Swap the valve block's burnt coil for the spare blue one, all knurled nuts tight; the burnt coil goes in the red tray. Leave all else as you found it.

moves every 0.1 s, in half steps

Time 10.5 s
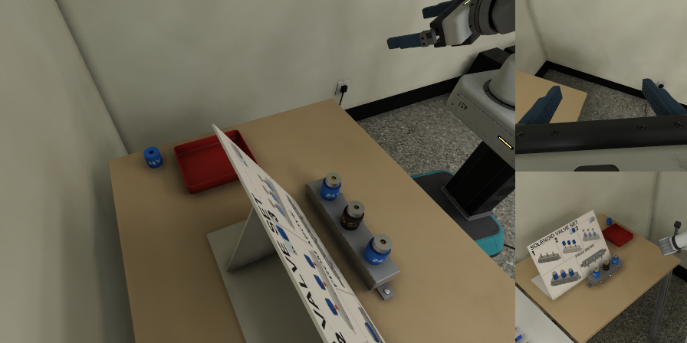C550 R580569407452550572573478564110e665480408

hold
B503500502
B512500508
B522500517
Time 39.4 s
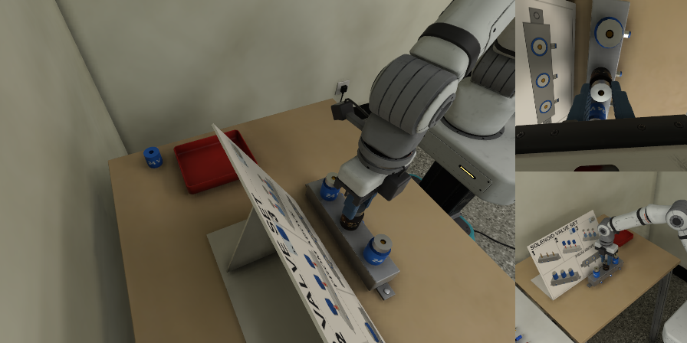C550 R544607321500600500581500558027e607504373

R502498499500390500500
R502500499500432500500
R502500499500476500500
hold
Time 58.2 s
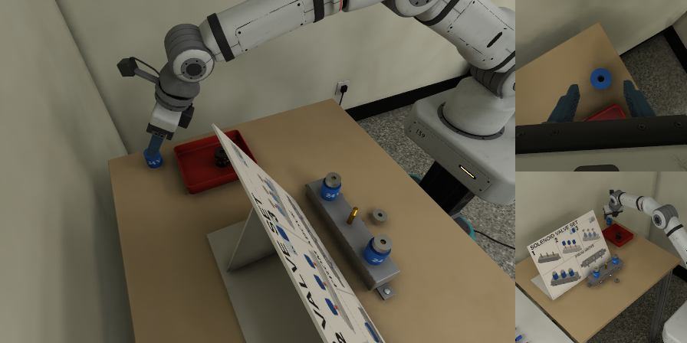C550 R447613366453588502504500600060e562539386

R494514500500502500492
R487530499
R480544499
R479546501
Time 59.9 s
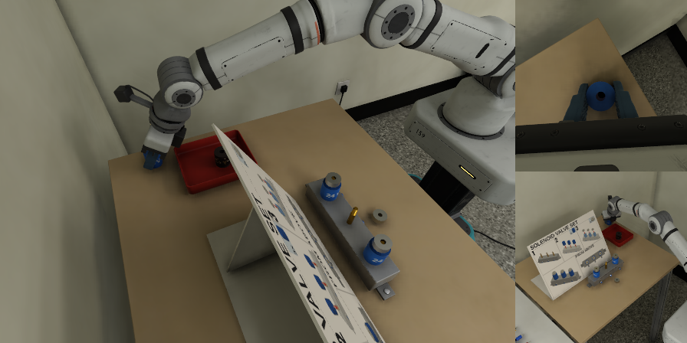C550 R441626366453588502505500600032e556552385

R502482499
R502462499
R511436500
R523418500500498500500
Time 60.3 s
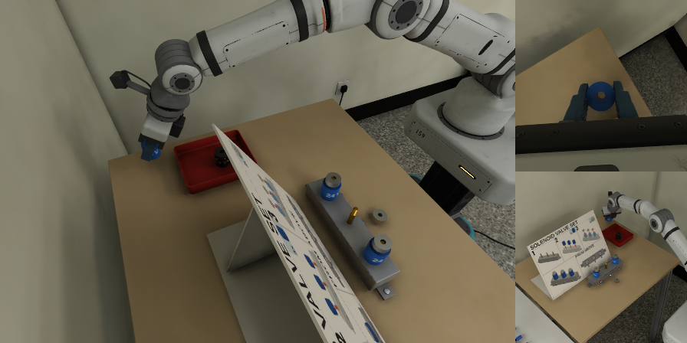C550 R442616366453588502505500600032e558548385

R551418500500496500500
R579434500499496498500
R602454498499494498500
R616470496500492500500
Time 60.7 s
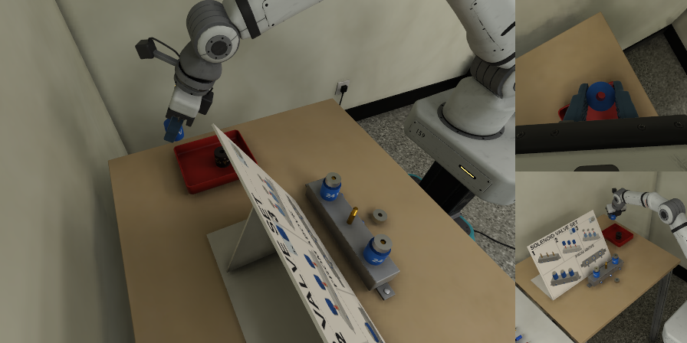C550 R460603366453588500501500600032e571526387

R622480494500492500500
R621482492501492497500
R620486484501490497500
R620486473499486498500
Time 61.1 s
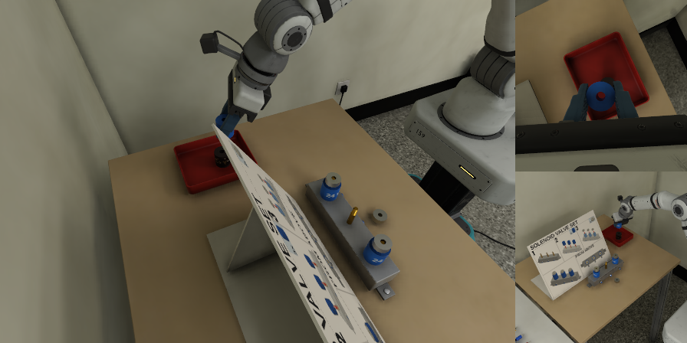C550 R484600363453588498495500600032e591508389

R616488462499484498500
R612492451501482497500
R607496438501478497500
R602496429500476500500
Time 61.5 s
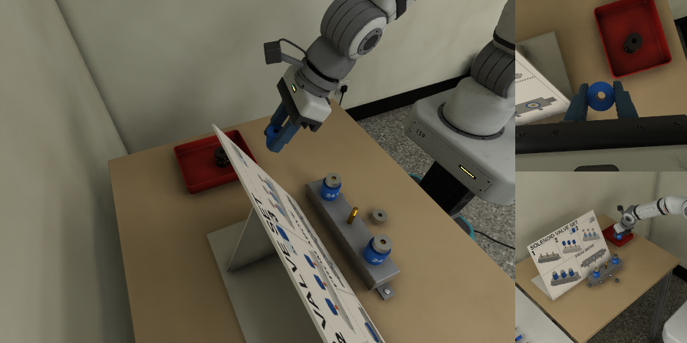C550 R511598351454588490479500598032e608498390

R596498421500474500500
R591500412499472498500
R587502409499472498500
R585502410499472498500
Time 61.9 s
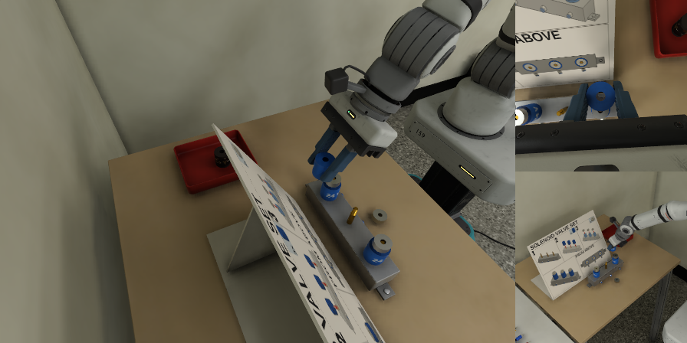C550 R531598332457588482460499591032e618495388

R576502418499474498500
R560504432499478498500
R537512458498486501500
R517520478498492501500
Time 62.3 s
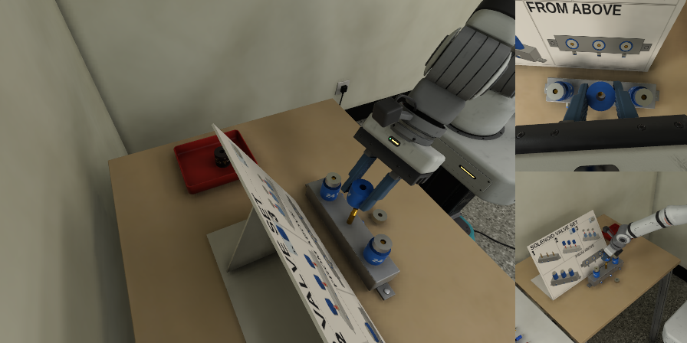C550 R542600320460588476448500585032e622494385

R505514492
hold
hold
R500508500
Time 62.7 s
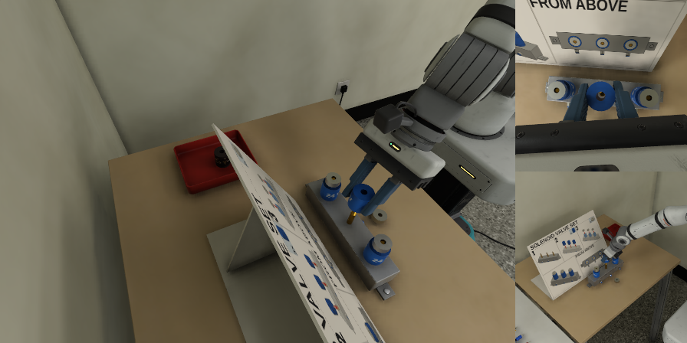C550 R542602319460588475447500585032e621495384

R500516500
R500520500
R500522500
R500528500
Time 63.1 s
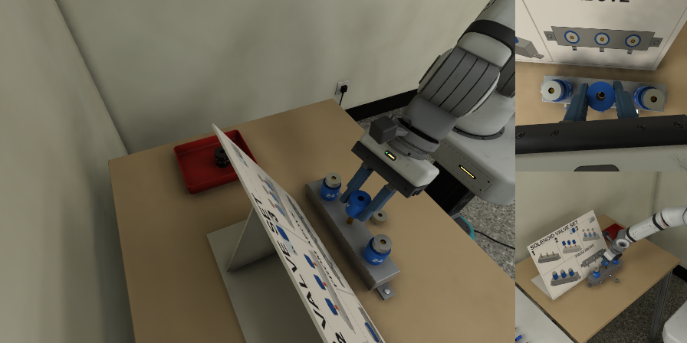C550 R542607319460588475447500585032e620496382

R500534500
R500538500
R500536500
R500528500
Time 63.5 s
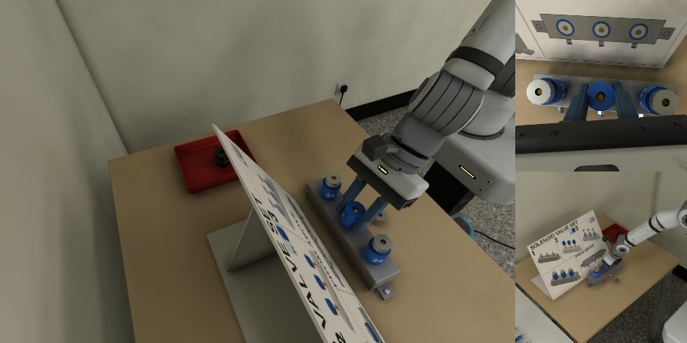C550 R542615319460588475447500585032e616498379

R500518500
R500508500
hold
hold
R500500500500500500520
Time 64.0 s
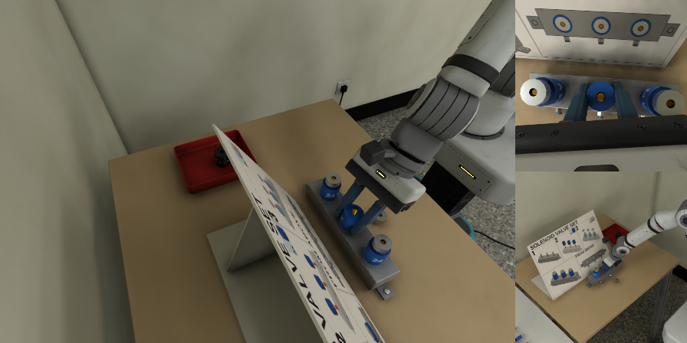C550 R542616319460588475447500585032e615499378

hold
hold
hold
hold
